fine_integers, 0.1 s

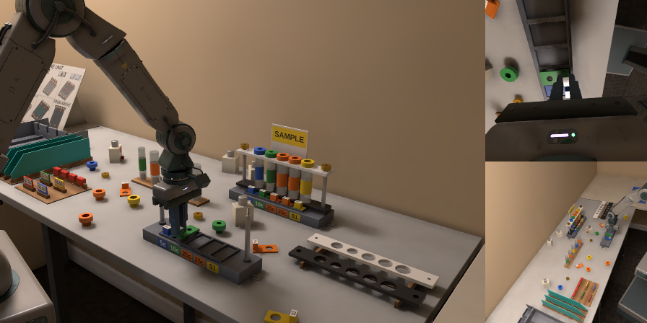R 494 -6 64, 0 0 -100, -97 -23 0, 11. Base. Camera -10 -868 582, 59 74 -33, 78 -62 2
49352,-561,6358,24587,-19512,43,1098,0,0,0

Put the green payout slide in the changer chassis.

49258,-553,6149,24593,-19505,46,601,1,0,1
